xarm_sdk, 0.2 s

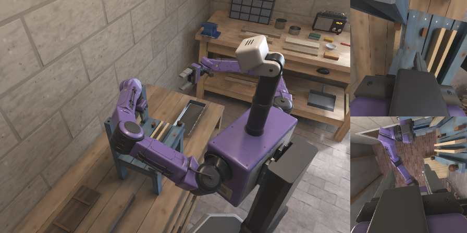R 528 -124 410, -9 100 0, 0 0 -100, 66. L 574 124 304, 7 -18 -98, -94 -35 0, 28. Base. Camera -212 657 1196, 51 -51 -69, -70 -71 0
right.set_servo_cartesian([527.5, -124.1, 409.9, -90.0, 0.0, 5.3])
right.set_gripper_position(599)
left.set_servo_cartesian([574.0, 124.0, 304.4, 180.0, -11.1, -69.5])
left.set_gripper_position(253)
base.move(0.0, 0.0, 0.0)

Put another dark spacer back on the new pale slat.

right.set_servo_cartesian([527.5, -124.0, 409.9, -90.0, -0.1, 5.3])
left.set_servo_cartesian([545.3, 136.8, 303.5, 180.1, 1.7, -69.5])
base.move(-0.2, 0.0, 0.0)
